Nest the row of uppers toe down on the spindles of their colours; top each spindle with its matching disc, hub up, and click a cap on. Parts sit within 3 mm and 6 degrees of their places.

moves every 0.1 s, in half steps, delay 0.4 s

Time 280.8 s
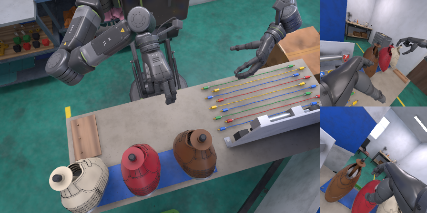C567 R498640321510592462531461413059t515510624i524584626m506584625r490540566l479539560e414637345 L564654360415553498502507600096t516512623i521398625m503394626r487393622l473398604e623644461

hold
hold
hold
hold
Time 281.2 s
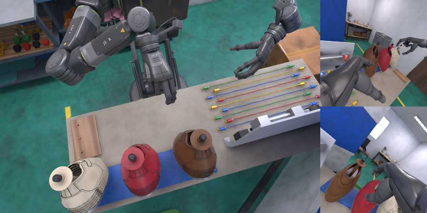C567 R498640321510592462531461413059t515510624i524584626m506584625r490540566l479539560e414637345 L564654360415553498502507600096t516512623i521398625m503394626r487393622l473398604e623644461

done
